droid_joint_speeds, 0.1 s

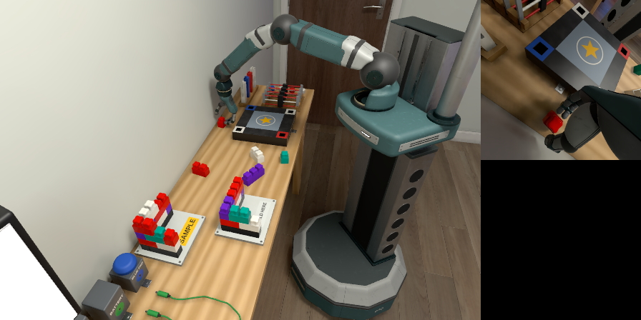R joints 53 69 64 48 170, 447 -527 54, 44 -41 -80, -59 54 -60, 44, tips 15 17 124, 21 76 125, 4 76 126. Torso joints 707. Base. Camera 765 744 845, -23 -74 -63, -94 34 -6

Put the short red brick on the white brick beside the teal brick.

[-0.01, 0.12, -0.07, -0.05, 0.01, 0.61, 0.001, 0.016, 0.000, 0.000, -0.017, 0.000, 0.000, -0.019, 0.000, 0.000, 0.000, 0.000, 0.00]
